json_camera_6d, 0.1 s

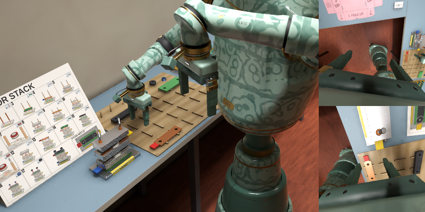R -78 52 1637, 7 84 54, -75 -31 58, 63. L 93 -16 1013, 8 84 54, -47 -45 76, 110. Base. Camera 1068, -8 -84 -54
{"right": {"position": [-0.078, 0.052, 1.637], "rotation": [-0.655, 0.452, -0.606, -0.752, -0.312, 0.580], "gripper": 0.063}, "left": {"position": [0.093, -0.016, 1.013], "rotation": [-0.877, 0.318, -0.361, -0.474, -0.447, 0.758], "gripper": 0.110}, "base": [0.000, 0.000, 0.000]}

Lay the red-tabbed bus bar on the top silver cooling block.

{"right": {"position": [-0.026, 0.067, 1.685], "rotation": [-0.654, 0.457, -0.603, -0.752, -0.305, 0.584], "gripper": 0.059}, "left": {"position": [0.092, -0.016, 1.013], "rotation": [-0.877, 0.318, -0.361, -0.475, -0.447, 0.759], "gripper": 0.110}, "base": [0.000, 0.000, 0.000]}
